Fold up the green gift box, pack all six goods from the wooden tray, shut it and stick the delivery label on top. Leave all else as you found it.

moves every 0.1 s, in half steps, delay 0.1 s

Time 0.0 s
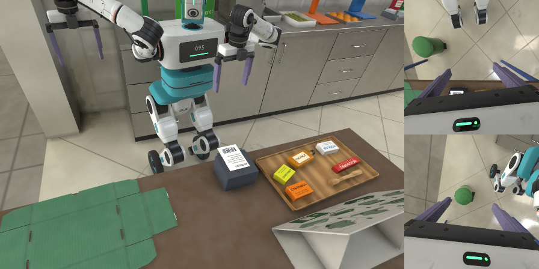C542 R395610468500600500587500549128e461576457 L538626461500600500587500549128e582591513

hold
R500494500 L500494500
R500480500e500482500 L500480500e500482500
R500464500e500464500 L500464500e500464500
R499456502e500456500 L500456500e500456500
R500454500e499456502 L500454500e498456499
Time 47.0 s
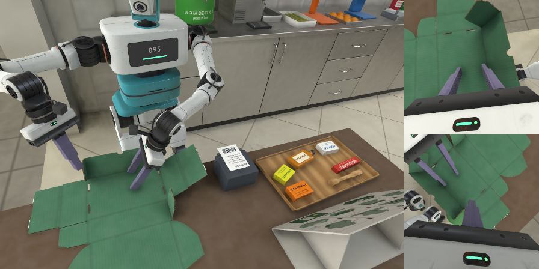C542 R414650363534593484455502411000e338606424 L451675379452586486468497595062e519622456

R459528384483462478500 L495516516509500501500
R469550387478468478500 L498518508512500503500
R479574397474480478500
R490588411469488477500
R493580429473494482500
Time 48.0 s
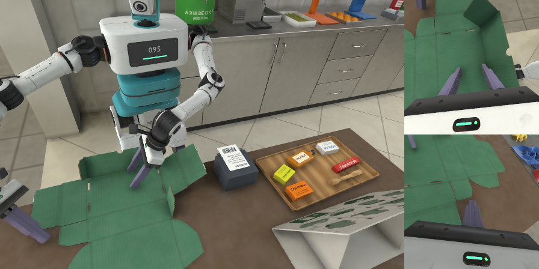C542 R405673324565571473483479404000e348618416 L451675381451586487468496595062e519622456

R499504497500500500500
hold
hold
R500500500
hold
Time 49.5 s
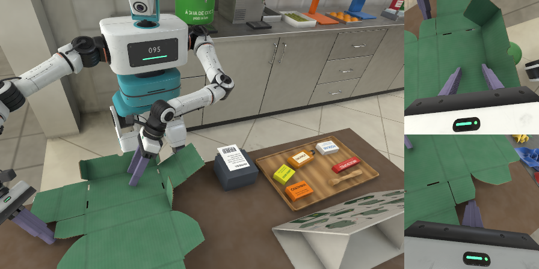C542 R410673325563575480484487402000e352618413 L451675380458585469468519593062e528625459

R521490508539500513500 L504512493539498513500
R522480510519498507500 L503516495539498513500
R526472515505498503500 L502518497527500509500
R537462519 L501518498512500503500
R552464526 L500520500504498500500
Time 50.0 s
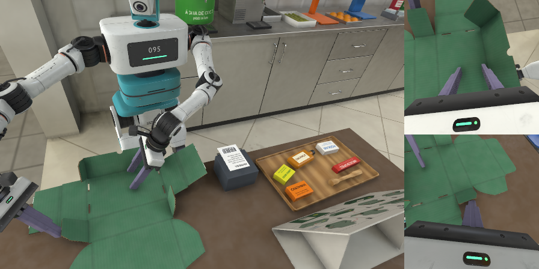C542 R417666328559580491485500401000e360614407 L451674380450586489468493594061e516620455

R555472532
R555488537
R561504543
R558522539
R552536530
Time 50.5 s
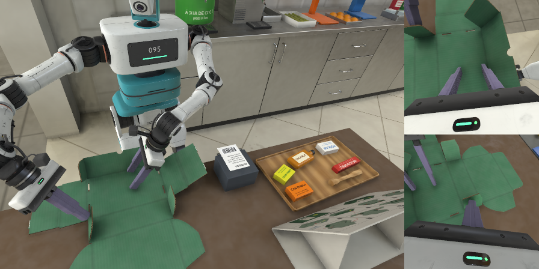C542 R435665339559580490485499401000e356614410 L451674380450586488467494594061e516621455

R541546521
R528548519
R511520509
R495466493
R478424478e498466496
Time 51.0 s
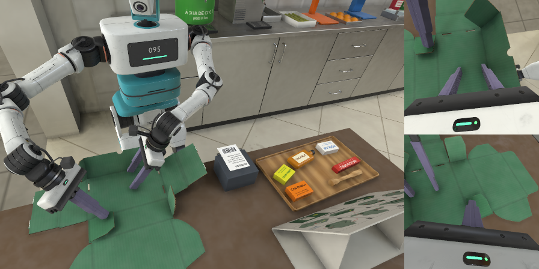C542 R439666341559580491485500401000e356616410 L451675380450586488467494594061e517621455

R462406471
R455420474500496496526
R462456485501488487500
R467482492501482478540
R466486494501480475540
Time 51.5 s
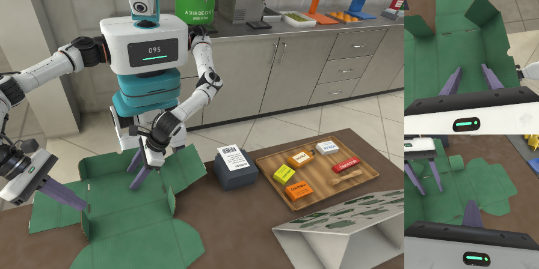C542 R428650337569572497495501400019e356611409 L451675380450586488467494594061e517621455

R468486495500480472540
R476488498501482470540
R507498500506492466540
R552512502511504458540
R572534503514510457540
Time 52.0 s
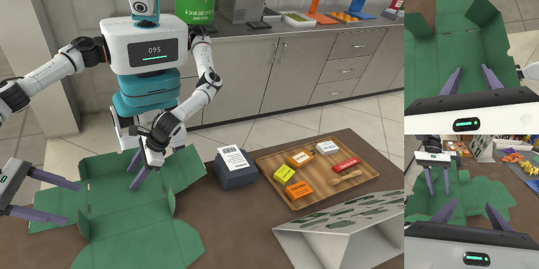C542 R429649338588548505504504400108e359618408 L451675380450586488467494594061e517621455

R566558499511512465500
R545570498509508477500
R519568499
R503550499501502498500
R498526499
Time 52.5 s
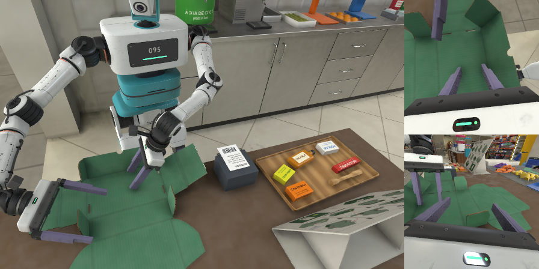C542 R439664338595531502499510400128e364630410 L451675380450586488467494594061e517621455

hold
R501504498
hold
hold
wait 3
R499504495
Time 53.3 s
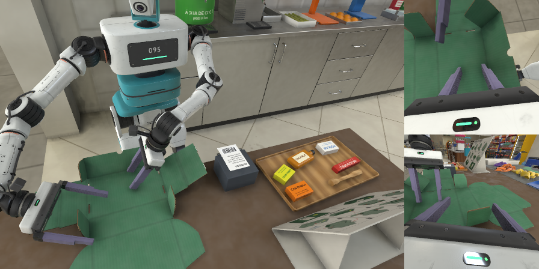C542 R439665338595531502499510400128e363630410 L451675380450586488467494594061e517621455

hold
hold
hold
R499504506500498500500 L501528498
R496502514500496500500 L502536497504498500500
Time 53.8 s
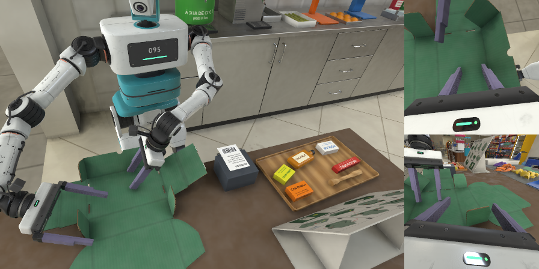C542 R439665340595531503500509400128e364630410 L451675379450586488467494594060e516621455

R491496516503494499500 L501536498
R487488518504490500500
R481478524506486501500
R478474529509482501500
R475474534509480501500
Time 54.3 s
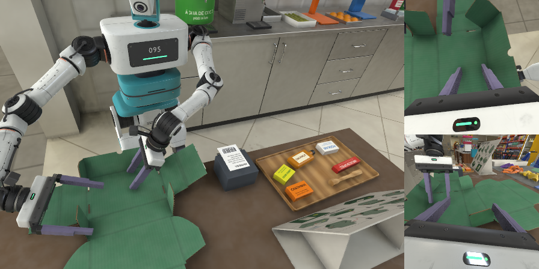C542 R435659345594531513510513401128e362628409 L451675379450586487466495594059e517621455

R476474541508480502500
R474480545506480501500
R473488547506482501500
R475496546505486503500
R479504543505488503500
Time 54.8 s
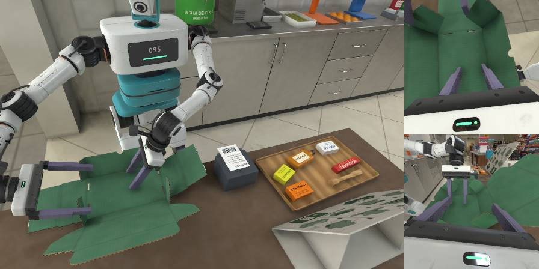C542 R429653357590531529525516405128e358625411 L451675379450586487467495594060e517621455

R488506525
R495508509
hold
hold
R491514520503500499500
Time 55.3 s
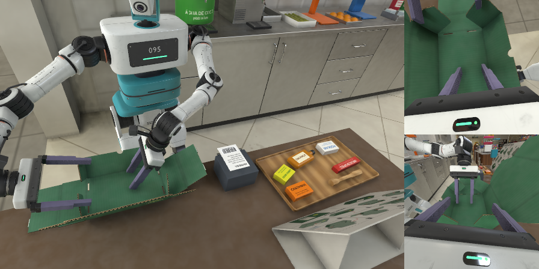C542 R428653361590531532528517405128e355625412 L451675379450586487467495594060e517621455

R486518540500502500500
R484522539500502500500
R489522526500498500487
R495524509496496500500
R499528495490496497460
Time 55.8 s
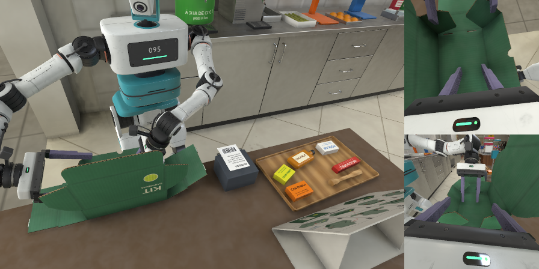C542 R425656369590531530529510405128e346624420 L451675379450586487467495594060e517621455

R505530484490494497460
R508530479492494498460
R509536480491496499460
R508534486493496500476 L503528499
R505526491496498500500 L503492499
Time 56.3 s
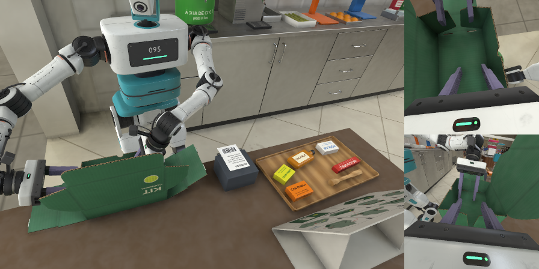C542 R427658365590530531533499406054e352627416 L451675379450586487466495594061e517621455

L505444499508498498500
L507394500504494500500
L519382507504488498483
L561412515507466492500
L596444526509442489467
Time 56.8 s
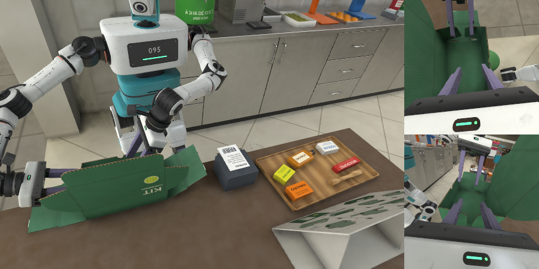C542 R427658364590530531533498406054e351627416 L457651381455588484453493588062e524609455

L620472533509428484500e602486539
L629488536510422483471
R501522498505500503500 L635496535511418485500
L638502534510414487493
L633510529510410492500
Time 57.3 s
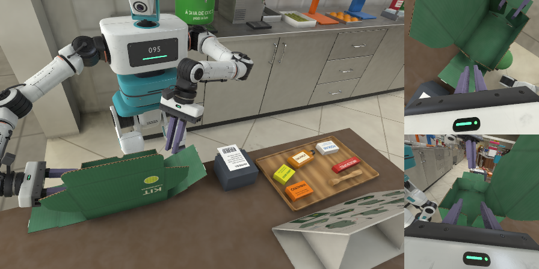C542 R427658364590530531533498405054e352627416 L496646392491594468403498523004e549604466

L623524523507410495495
L602554516505422496500
L577582510504438498500
L544584505501464498500
L513570501500488500500
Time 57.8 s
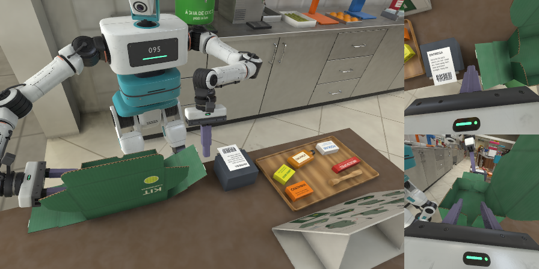C542 R427658364590530531533498405054e352627416 L517661395510595470405500468000e556610473

L501546498
L499522497
hold
hold
hold
R501526503510502506484 L483490490
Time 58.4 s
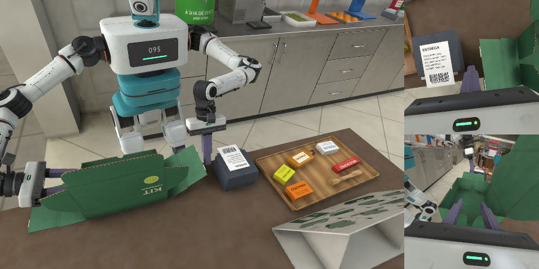C542 R427658364590530531533498405054e352627416 L517667395510595470405499467000e557613473

R500528504517504507500 L467476485
R500528504 L465466484501500498500
L467458485
R501526503504500505500 L450442478
L428430472
